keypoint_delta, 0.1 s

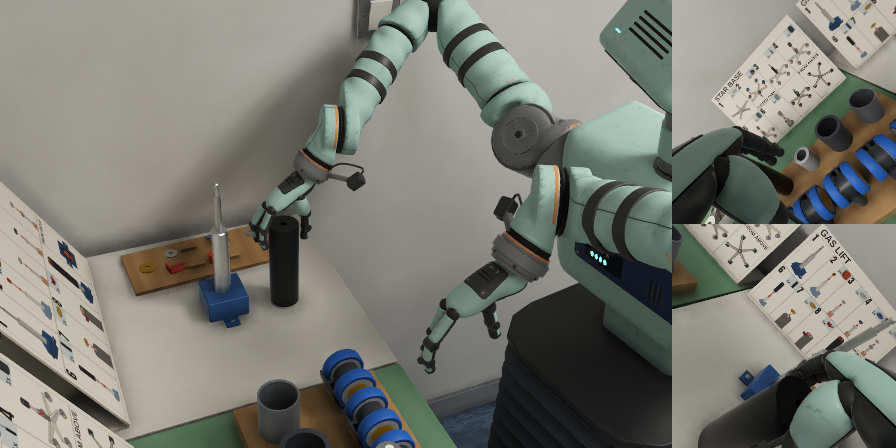R -65 740 1046, 0 100 0, -92 0 -39, 57, tips 12 5 105, 17 74 106, 3 74 106. L 162 618 666, 0 100 0, 87 0 50, 81, tips 13 10 103, 18 -89 104, 3 -89 105. Base. Camera 873, 2 56 83, 100 -3 0

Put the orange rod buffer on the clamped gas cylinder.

R500500500507500503493500497t501495500i500503500m501504500 L500500500
